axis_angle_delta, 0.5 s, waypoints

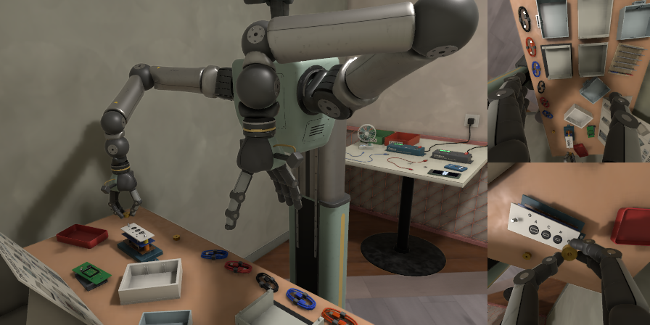R 472 -340 131, 0 0 -100, 59 -80 0, 16, tips 0 -16 145, 23 11 146, 0 18 147, -23 78 145. L 415 323 349, 1 1 -100, 100 0 1, 126, tips 0 76 145, 23 -74 147, 0 -74 147, -23 -74 147. Base. Camera 812 806 645, -57 -77 -30, -79 61 -5

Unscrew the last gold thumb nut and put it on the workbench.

right position: -4.7 0.2 1.4; rotation: -0.01 0.01 -1.00 46.6; gripper: 0.2; thumb: 0.0 0.9 -0.3; index: 0.0 -0.5 -0.2; middle: 0.0 -1.1 -0.4; ring: 0.0 0.0 0.0
left position: 0.0 0.0 0.0; rotation: -0.60 -0.80 -0.01 0.1
base: 0.0 0.0 0.0
